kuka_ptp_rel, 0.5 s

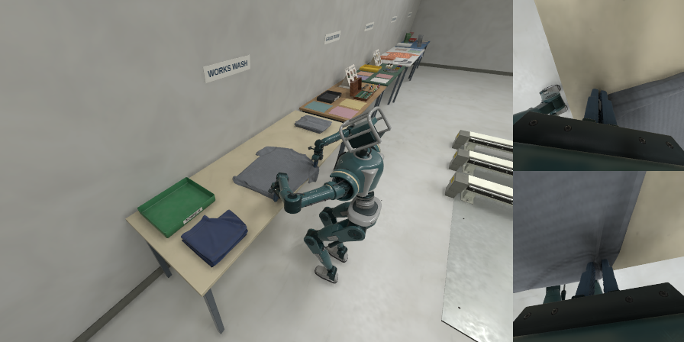R joints 85 60 -98 121 -99 80 -118, 377 -235 14, 0 0 -100, -1 -100 0, 14. L joints 98 66 -112 118 -104 74 -59, 418 307 27, 15 8 -99, 91 -40 11, 4. Torso joints 321. Base. Camera -132 1189 1110, 49 -61 -62, -79 -62 -2

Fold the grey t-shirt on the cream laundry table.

R: PTP_REL {A1 0.04, A2 -0.22, A3 -0.05, A4 0.06, A5 -0.23, A6 0.26, A7 0.26}
R: GRIP(8.0)
L: GRIP(5.6)
